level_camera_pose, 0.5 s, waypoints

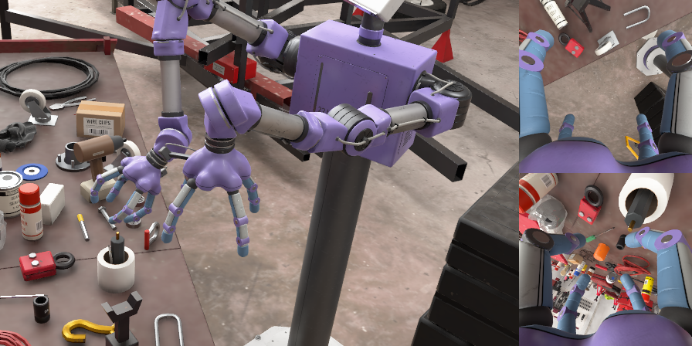R -297 1094 1519, -59 78 -21, 26 -6 -96, 92, tips 0 -56 179, 56 0 179, 0 56 179, -56 0 179. L -9 817 1121, 0 100 0, -60 0 80, 195, tips 0 110 179, 110 0 179, 0 -110 179, -110 0 179. Camera 1359, 6 52 85, 99 -11 0
R426774630441578479526494404092t500500500i500500500m500500500r500500500 L498704530500600500440500580195t500500500i500500500m500500500r500500500

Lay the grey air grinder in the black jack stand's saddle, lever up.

R433778632450585482507483402091
